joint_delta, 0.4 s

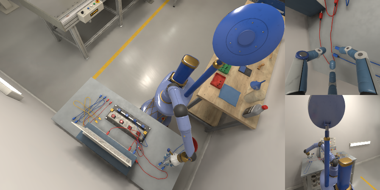R joints -22 45 27 84 -62 64 -65, 586 258 126, 45 -34 -82, -63 53 -57, 41, tips 0 -28 146, 24 14 147, -25 14 146. Torso joints 559. Base. Camera 661 -23 1315, -35 -15 -92, -54 84 7

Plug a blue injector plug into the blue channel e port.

R461530443594333383569500t500500500i500500500m500500501 B500500500
